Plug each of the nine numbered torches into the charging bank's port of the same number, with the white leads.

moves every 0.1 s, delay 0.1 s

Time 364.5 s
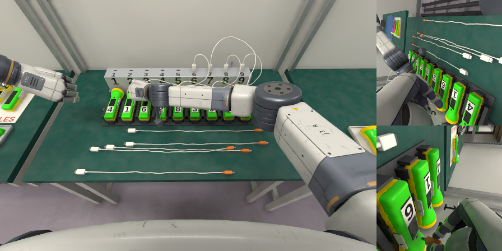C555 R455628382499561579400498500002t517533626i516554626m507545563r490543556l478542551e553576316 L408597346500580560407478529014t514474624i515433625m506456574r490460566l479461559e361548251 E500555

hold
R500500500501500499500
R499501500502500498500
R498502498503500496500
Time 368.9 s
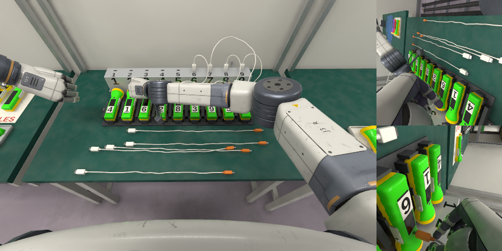C555 R455627384502559580400503500000t515536624i516555626m507544574r490540566l479539559e552574316 L408597346500580560407478529014t514474624i515433625m506456574r490460566l479461559e361548251 E500555

Rt500505500i501493498
R499501500t500506499
Rt500506500
Ri500497499
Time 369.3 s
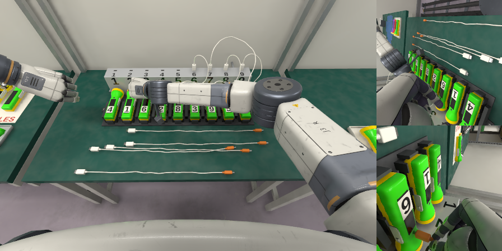C555 R455627384502559580400503500000t515539625i516553626m507544574r490540566l479539560e552574316 L408597346500580560407478529014t514474624i515433625m506456574r490460566l479461559e361548251 E500555

R500501500t501509497i502491497m500500499r500500499l500500499
Rt502515494i503483494m500500497r500500497l500500497
Rt502519492i504479491
Rm500500497r500500497l501500497
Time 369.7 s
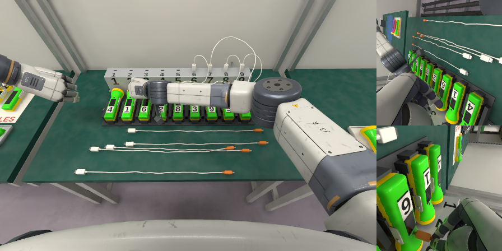C555 R455627384502559580400503500000t515542625i517551626m507544572r490540564l479539558e552574316 L408597346500580560407478529014t514474624i515433625m506456574r490460566l479461559e361548251 E500555

Rm500500497r500500497l501501498
R501502500m500500497l501501498
R502505500m500500497r500500497l500501498
R503509500m500500497l500500498e501503499
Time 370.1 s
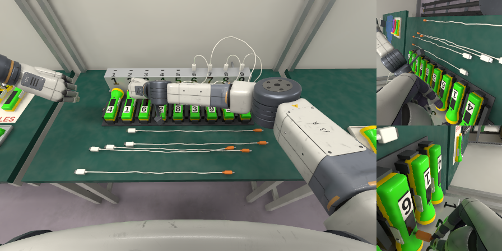C555 R455627384502559581400503500000t514542624i517551625m507544568r490540561l479540555e552574316 L408597346500580560407478529014t514474624i515433625m506456574r490460566l479461559e361548251 E500555

R504512500m500500497r500501497l500500498e501504499
R505514501m500500497l500501498
R505516502m500500497r500501498l500501498
R504515502m500501498
